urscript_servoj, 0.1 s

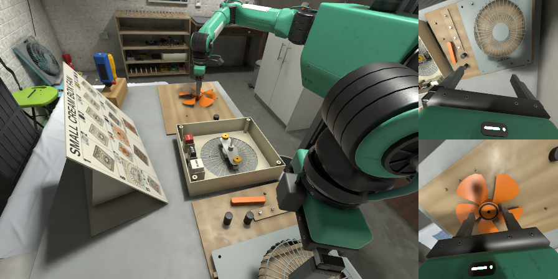R joints 89 71 -100 115 -95 80 -106, 497 -382 863, 0 0 -100, 50 87 0, 64. L joints 94 46 -84 78 90 -99 -3, 687 350 1016, 0 1 -100, 57 82 1, 110. Torso joints 586. Base. Camera 874 393 1302, -39 -64 -66, -89 45 8
servoj([1.5481, 1.2400, -1.7441, 2.0060, -1.6643, 1.3956, -1.8484]) # right
rq_move(107) # right
servoj([1.6435, 0.8024, -1.4746, 1.3549, 1.5787, -1.7302, -0.0515]) # left
rq_move(0) # left
set_torso([0.586])
set_base([0.000, 0.000, 0.0000])

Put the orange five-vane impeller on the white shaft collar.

servoj([1.5485, 1.2399, -1.7438, 2.0069, -1.6645, 1.3957, -1.8477]) # right
set_base([0.000, 0.000, 0.0002])
